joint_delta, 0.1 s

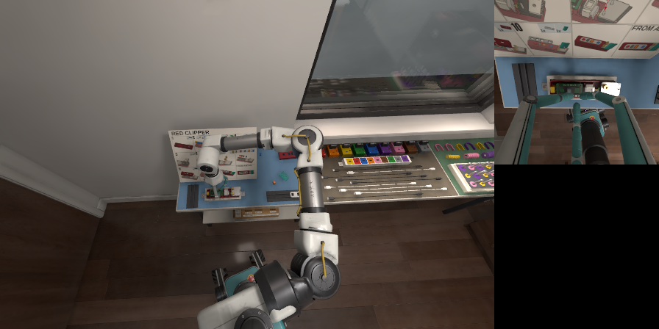R joints 108 29 -111 97 -80 75 23, 509 -43 81, 0 -1 -100, -75 -66 1, 15, tips 0 -14 199, 12 7 199, -11 7 199. Torso joints 304. Base. Head -22 60. Camera 104 -29 1009, 46 -19 -87, -38 -92 0

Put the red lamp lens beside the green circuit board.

R518591480556488499465502t500499501i502501501m498501501 T501 B500500500
